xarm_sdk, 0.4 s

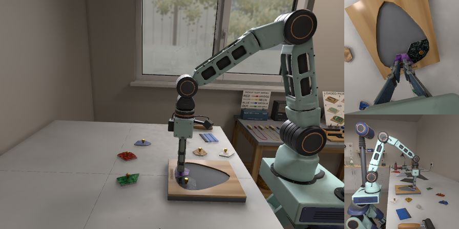R 443 15 51, 0 1 -100, 10 99 1, 11. Base. Camera 502 670 450, -3 -95 -31, -100 1 4
arm.set_servo_cartesian([443.3, 14.6, 51.3, 179.5, 0.1, 174.2])
arm.set_gripper_position(68)
base.move(0.0, 0.0, 0.0)

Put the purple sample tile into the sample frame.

arm.set_servo_cartesian([445.1, 16.4, 45.9, 179.5, 0.2, 174.2])
arm.set_gripper_position(1)
base.move(-0.2, -0.1, 0.0)
